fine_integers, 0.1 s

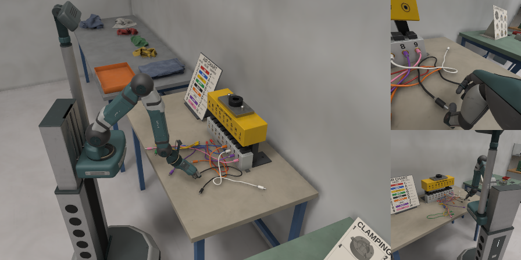R 499 42 865, 20 48 -86, 76 -62 -17, 15, tips 17 26 106, 17 68 108, 7 44 74. Base. Camera 516 -1315 2060, 0 83 -56, 100 0 -1
49855,4179,86547,-24772,-11088,-5507,1547,1746,2553,10603,1711,6818,10753,663,4381,7394,0,0,0

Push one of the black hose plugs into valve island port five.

51272,6330,84694,-24305,-12176,-7105,1544,1750,2546,10605,1709,6883,10747,664,4386,7402,22,0,-1
